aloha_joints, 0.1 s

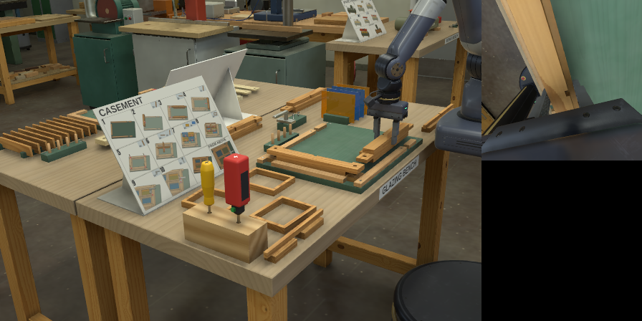R joints -55 35 109 -1 36 145, 268 289 66, 1 -1 -100, 100 1 1, 45. Torso joints 571. Base. Camera -347 1777 642, 58 -72 -38, -79 -61 -4
[-0.953, 0.613, 1.908, -0.023, 0.623, 2.530, 0.41, 0.571, 0.000, 0.000, 0.000]

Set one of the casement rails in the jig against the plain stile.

[-0.989, 0.628, 1.874, -0.014, 0.642, 2.562, 0.32, 0.571, 0.000, 0.000, 0.000]
